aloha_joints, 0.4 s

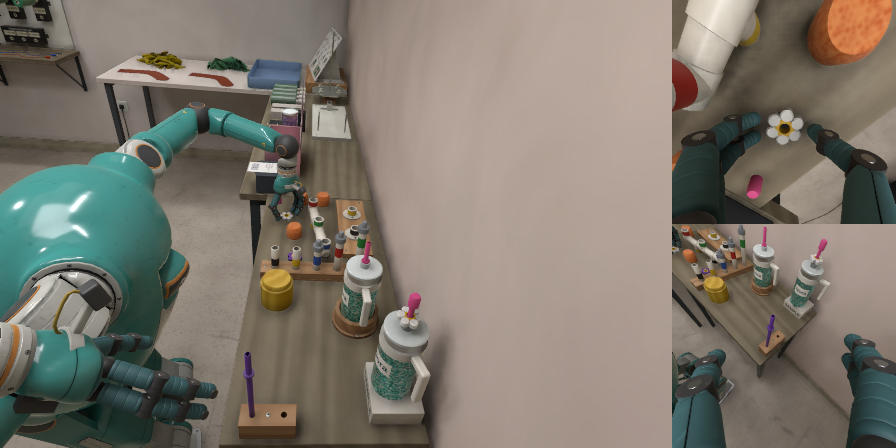R joints -28 59 122 142 -46 92 -97, 202 -361 305, 70 26 -67, 53 -81 25, 126, tips 0 -75 146, 12 74 147, -12 74 147. L joints 68 90 -46 110 -89 84 -113, 460 371 19, 1 -1 -100, -88 -48 0, 51, tips 0 35 146, 12 -33 147, -12 -34 147. Torso joints 401. Base. Camera 293 -660 718, 26 78 -57, 96 -25 9
[1.180, 1.566, -0.795, 1.912, -1.556, 1.458, -1.977, 0.40, 0.000, 0.035, 0.146, 0.012, -0.033, 0.147, -0.012, -0.034, 0.147, -0.493, 1.032, 2.126, 2.479, -0.809, 1.605, -1.686, 1.00, 0.000, -0.075, 0.146, 0.012, 0.074, 0.147, -0.012, 0.074, 0.147, 0.401, 0.000, 0.000, 0.000]

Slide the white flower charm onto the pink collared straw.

[1.173, 1.562, -0.798, 1.910, -1.564, 1.450, -1.977, 0.32, 0.000, 0.029, 0.146, 0.012, -0.028, 0.147, -0.012, -0.028, 0.147, -0.493, 1.033, 2.126, 2.480, -0.810, 1.604, -1.685, 1.00, 0.000, -0.075, 0.146, 0.012, 0.074, 0.147, -0.012, 0.074, 0.147, 0.401, 0.000, 0.000, 0.000]
